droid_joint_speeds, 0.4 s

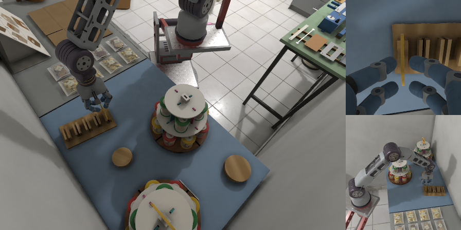R joints 49 42 89 -1 49 19, 690 -473 903, -1 0 -100, 37 -93 0, 14, tips 18 -15 147, 18 15 147, -18 15 147, -18 -15 147. Torso joints 399. Base. Camera 1131 -293 1543, -47 14 -87, 18 98 7

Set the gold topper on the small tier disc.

[0.00, 0.09, 0.03, 0.00, -0.13, 0.00, 0.89, 0.000, 0.000, 0.000, 0.000, 0.000, 0.000, 0.000, 0.000, 0.000, 0.000, 0.000, 0.000, 0.000, 0.000, 0.000, 0.000]
